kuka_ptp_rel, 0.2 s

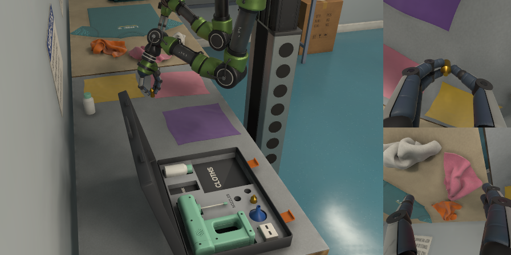R joints 48 -12 134 -38 -81 -120, 278 -550 185, 18 -28 -94, 36 91 -21, 126, tips 0 -75 146, 12 74 147, -12 74 147. L joints -44 4 104 -32 -93 -120, 414 -36 79, -9 -3 -100, 92 38 -10, 10, tips 0 14 145, 12 -13 146, -12 -13 146. Torso joints 668. Base. Camera 563 1454 884, -18 -81 -56, -98 22 0

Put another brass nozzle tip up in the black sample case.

L: PTP_REL {A1 4.57, A2 -3.36, A3 3.93, A4 -0.27, A5 -1.71, A6 0.71}
L: GRIP(0.0)
